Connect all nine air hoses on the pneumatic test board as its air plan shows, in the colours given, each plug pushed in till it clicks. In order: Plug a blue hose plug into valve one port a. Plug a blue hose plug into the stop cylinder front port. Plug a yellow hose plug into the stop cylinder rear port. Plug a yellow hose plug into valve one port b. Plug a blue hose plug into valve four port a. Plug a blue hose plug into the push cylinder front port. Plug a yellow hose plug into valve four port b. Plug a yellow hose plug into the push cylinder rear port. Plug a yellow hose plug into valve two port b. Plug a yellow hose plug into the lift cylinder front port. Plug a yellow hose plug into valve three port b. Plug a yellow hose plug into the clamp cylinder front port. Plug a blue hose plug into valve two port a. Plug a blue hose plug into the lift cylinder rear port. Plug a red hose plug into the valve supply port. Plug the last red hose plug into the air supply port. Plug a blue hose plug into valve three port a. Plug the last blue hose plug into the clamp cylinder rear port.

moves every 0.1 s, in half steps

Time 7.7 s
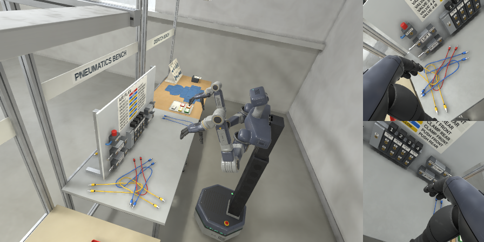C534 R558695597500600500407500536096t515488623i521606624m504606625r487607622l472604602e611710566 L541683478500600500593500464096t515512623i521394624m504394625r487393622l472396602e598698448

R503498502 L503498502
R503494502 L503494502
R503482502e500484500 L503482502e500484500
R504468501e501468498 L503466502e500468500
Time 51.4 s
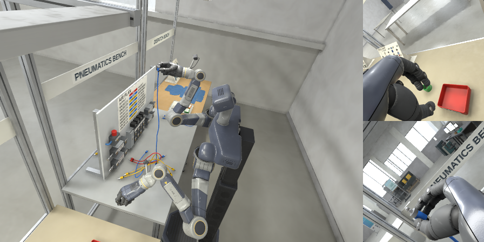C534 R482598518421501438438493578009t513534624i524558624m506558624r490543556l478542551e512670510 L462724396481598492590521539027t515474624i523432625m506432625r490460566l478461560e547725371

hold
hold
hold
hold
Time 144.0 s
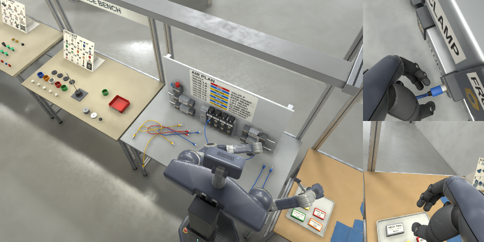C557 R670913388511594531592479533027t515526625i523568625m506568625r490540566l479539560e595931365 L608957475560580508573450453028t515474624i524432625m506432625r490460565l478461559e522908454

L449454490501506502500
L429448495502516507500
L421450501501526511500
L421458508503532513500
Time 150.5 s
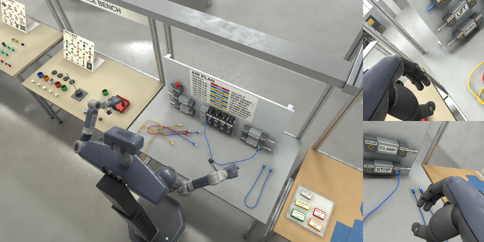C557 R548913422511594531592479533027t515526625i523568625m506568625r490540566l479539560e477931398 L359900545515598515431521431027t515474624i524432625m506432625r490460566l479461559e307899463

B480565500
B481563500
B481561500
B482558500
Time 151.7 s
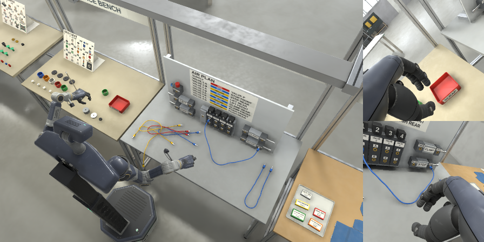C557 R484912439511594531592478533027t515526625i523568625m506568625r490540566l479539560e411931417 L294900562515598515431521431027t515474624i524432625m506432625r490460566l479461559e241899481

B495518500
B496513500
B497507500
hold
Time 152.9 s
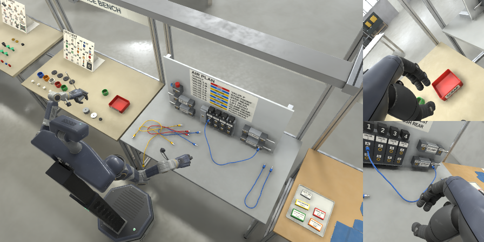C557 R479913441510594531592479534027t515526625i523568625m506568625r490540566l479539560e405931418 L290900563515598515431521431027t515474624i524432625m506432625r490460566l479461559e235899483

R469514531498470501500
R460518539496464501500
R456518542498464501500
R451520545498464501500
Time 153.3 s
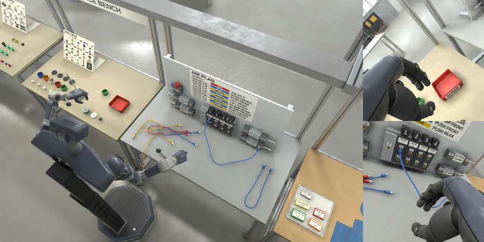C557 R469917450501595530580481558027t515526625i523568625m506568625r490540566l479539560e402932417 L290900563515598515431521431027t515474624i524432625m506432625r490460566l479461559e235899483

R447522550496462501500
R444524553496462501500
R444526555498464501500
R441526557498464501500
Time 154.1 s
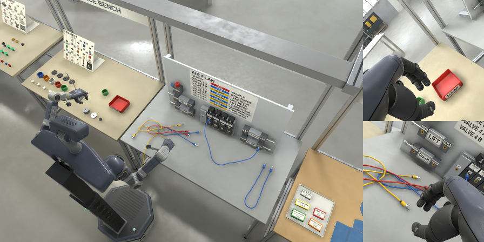C557 R443929476486597520536486592027t515526625i523568625m506568625r490540566l479539560e394934414 L290900563515598515431521431027t515474624i524432625m506432625r490460566l479461559e235899483

R439526558498464499500
R439526558498464499500
R439526558496464499500
R438524560499464498500
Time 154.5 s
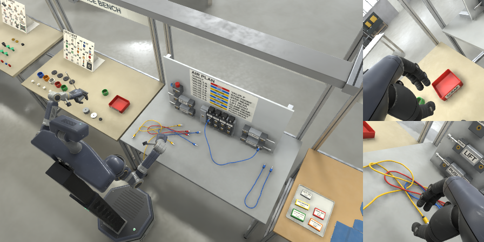C557 R429935489482598513509489599027t515526625i523568625m506568625r490540566l479539560e393934416 L290900563515598515431521431027t515474624i524432625m506432625r490460566l479461559e235899483

R438526560499464498500
R439526558499464498500
R439526558499464498500
R439524558499464498500
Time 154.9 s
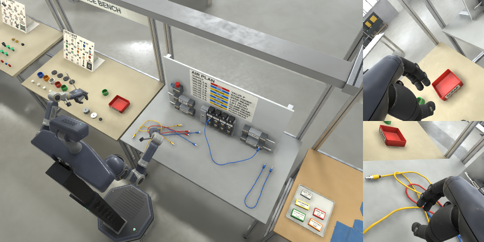C557 R415941502481598505481491598027t515526625i523568625m506568625r490540566l479539560e395933420 L290900563515598515431521431027t515474624i524432625m506432625r490460566l479461559e235899483

R439524558499464498500
R439526558499464498500
R437526558499464498500
R437524558501464496500
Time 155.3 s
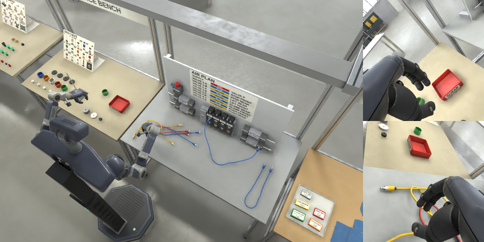C557 R401947516483599498455494589027t515526625i523568625m506568625r490540566l479539560e398930429 L290900563515598515431521431027t515474624i524432625m506432625r490460566l479461559e235899483

R439524558501464496500
R442524555499464496500
R445522551499464498500
R448520548501464498500
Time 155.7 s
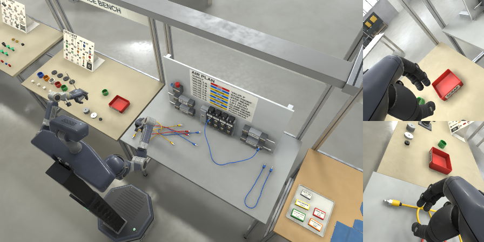C557 R389952528487599493432496573027t515526625i523568625m506568625r490540566l479539560e400924441 L290900563515598515431521431027t515474624i524432625m506432625r490460566l479461559e235899482

R453518543503464497500
R457516538503464497500
R462514533501466496500
R478508519501480498500
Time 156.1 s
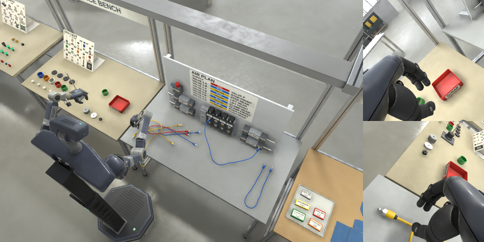C557 R380956536491599490416498554027t515526625i523568625m506568625r490540566l479539560e400915454 L290900563515598515431521431027t515474624i524432625m506432625r490460566l479461559e235899482

hold
R501498496502500501500
hold
hold
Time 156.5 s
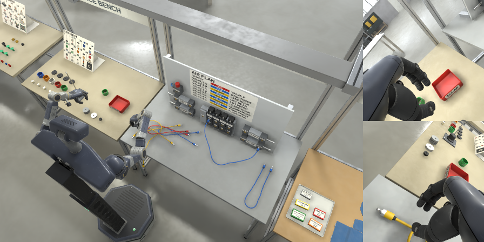C557 R380956537492599491415498552027t515526625i523568625m506568625r490540566l479539560e400913455 L290900563515598515431521431027t515474624i524432625m506432625r490460566l479461559e235899482

hold
R489522480500498500500
R477544461500496500500
R475554454500496500500
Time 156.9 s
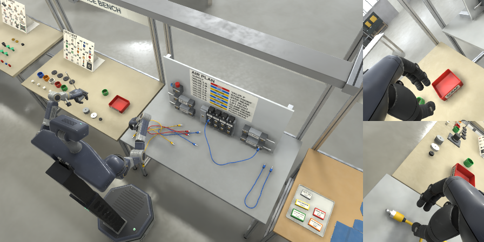C557 R377961533492599490414498551027t515526625i523568625m506568625r490540566l479539560e399917451 L290900564515598515431521431027t515474624i524432625m506432625r490460566l479461559e235899482

R479552461500496500500
R486548474
R493542486
R498532493
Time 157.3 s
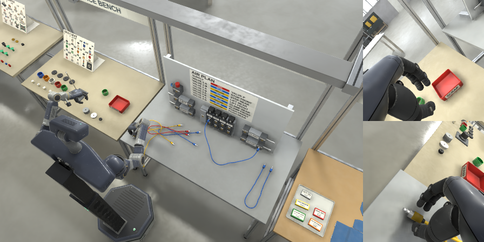C557 R374973527492599490413498549027t515526625i523568625m506568625r490540566l479539560e397921446 L290900563515598515431521431027t515474624i524432625m506432625r490460566l479461559e235899482

R501524496
hold
R501502496
hold
hold
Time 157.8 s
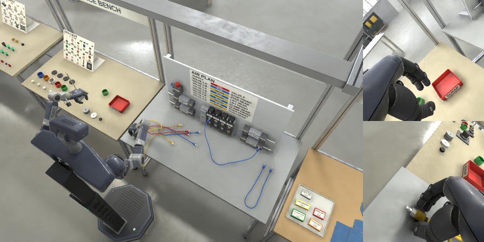C557 R374974527492599490413498549027t515526625i523568625m507568625r490540566l479539560e397922446 L290900563515598515431521431027t515474624i524432625m506432625r490460566l479461559e235899482

Rt500506500i500496500m500495500
hold
Ri500496500
Rt500506499i500495500m500495500
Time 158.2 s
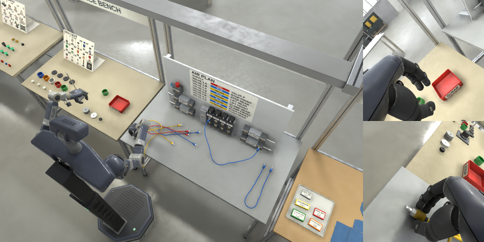C557 R374974527492599490413498549018t515530625i523564625m507563625r490540566l479539560e397922446 L290900563515598515431521431027t515474624i524432625m506432625r490460566l479461559e235899483

Rt500506499
Ri500495500m500496500
Rt499500500i500499500m499500500
R503494497t501509497i499495498m499496498r500500499l500501499
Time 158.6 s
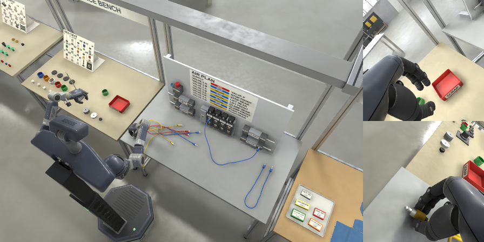C557 R374974527492599491413498549013t515532625i524561626m506561625r490540566l479539560e396922446 L290900563515598515431521431027t515474624i524432625m506432625r490460566l479461559e235899483

R504480501t502519493i499491496m499492496r500500497l501500497
R506456508t503525490i498489496m500489495
R508434510i498489496r500500497l501501497
R506440508i498488496m500489495r500500497l501500497
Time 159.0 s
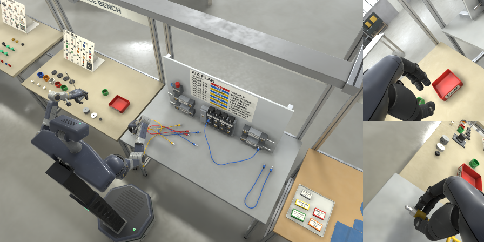C557 R375964529492599491413498549010t516535624i523560625m507560625r490540563l479540556e397920448 L290900563515598515431521431027t515474624i524432625m506432625r490460566l479461559e235899483

R503470503t502522491
Rr500500497l500500498
Rr500500497l500500498
hold
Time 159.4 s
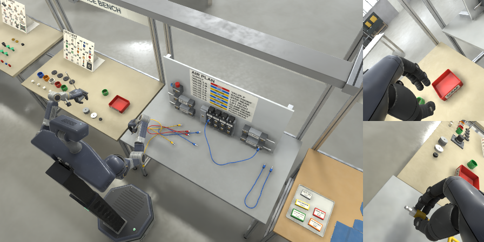C557 R375962530492599490413498549009t515535624i524560625m507560625r490540559l479539553e398919449 L290900563515598515431521431027t515474624i524432625m506432625r490460566l479461559e235899482

R501498498r500501498l500501498
hold
hold
Rr499501499l500501499
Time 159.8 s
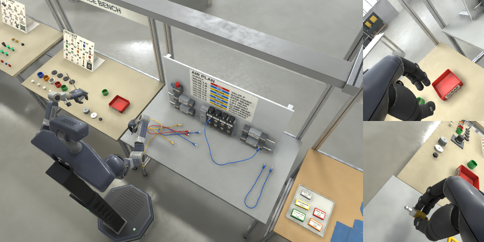C557 R375962530492599490413498549009t515535624i524559625m507560624r490541558l479540552e398919449 L290900563515598515431521431027t515474624i524432625m506432625r490460566l479461559e235899482

hold
hold
Rr500501499l500501499
hold
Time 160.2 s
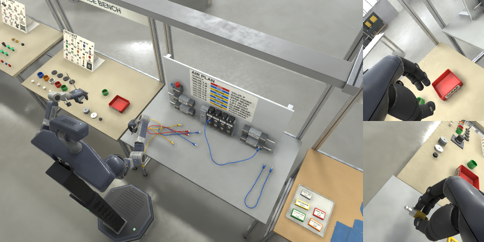C557 R375962530492599490413498549009t515535624i524559625m507559624r490542556l478542551e398919449 L290900563515598515431521431027t515474624i524432625m506432625r490460566l479461559e235899482

hold
hold
hold
hold
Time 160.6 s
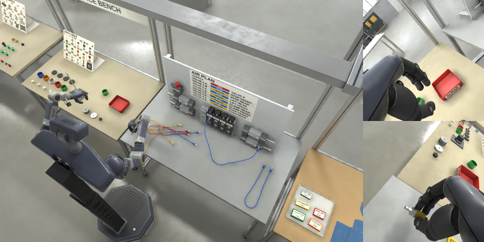C557 R375962530492599490413498549009t515535624i524559625m507559624r490542556l478542551e398919449 L290900563515598515431521431027t515474624i524432625m506432625r490460566l479461559e235899482

hold
hold
hold
hold
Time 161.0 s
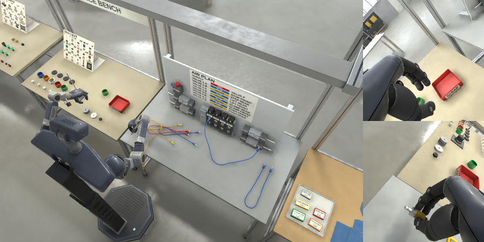C557 R375962530492599490413498549009t515535623i524559625m507559624r490542556l478542551e398919449 L290900563515598515431521431027t515474624i524432625m506432625r490460566l479461559e235899482

hold
R505472497494510507500
R511446499486522513500
R513434499481526516500
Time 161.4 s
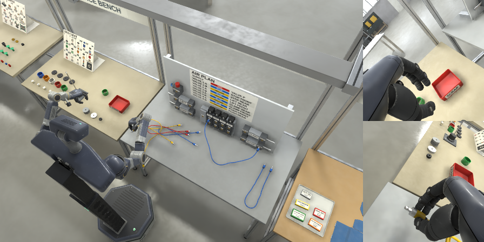C557 R376955530485598485419496558008t515536623i524559625m507559624r490542556l478542551e398919450 L290900563515598515431521431027t515474624i524432625m506432625r490460566l479461559e235899482

R511436497481526518500
R511438497485524519500
R513440497485524519500t504522491r500501500
R513438497484524521500
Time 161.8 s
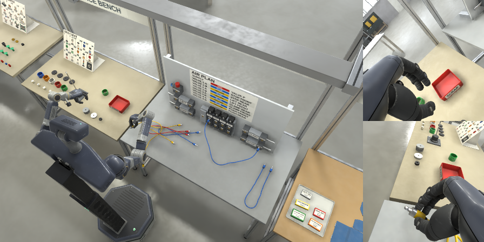C557 R378941529467592477432494573008t515536623i524559625m507559624r490542556l478542551e400917451 L290900563515598515431521431027t515474624i524432625m506432625r490460566l479461559e235899482

R511438497486524521500
R511440497488524520500
R512440495490524522500
R512440495490524522500
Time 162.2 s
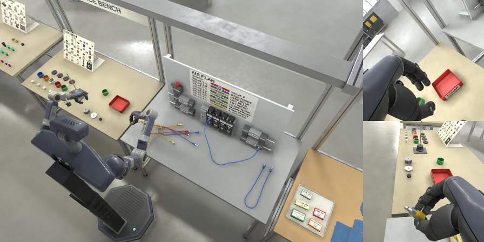C557 R380929529451584477446492584008t515536623i524559625m507559624r490543556l478542551e401916452 L290900563515598515431521431027t515474624i524432625m506432625r490460566l479461559e235899482

R512442495490524522500
R512442495492524523500
R512442493494522523500
R512442493494522523500
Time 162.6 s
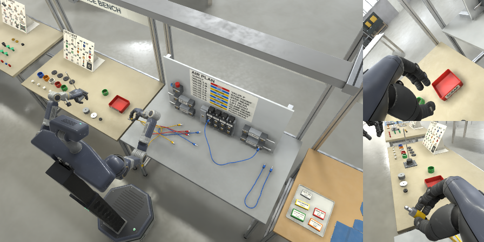C557 R382915529432571483466489593008t515536623i524559625m507559624r490543556l478542551e400917451 L290900563515598515431521431027t515474624i524432625m506432625r490460566l479461559e235899482

R512442495496522524500
R510442494498522524500
R510442492498522522500
R510442492498522522500
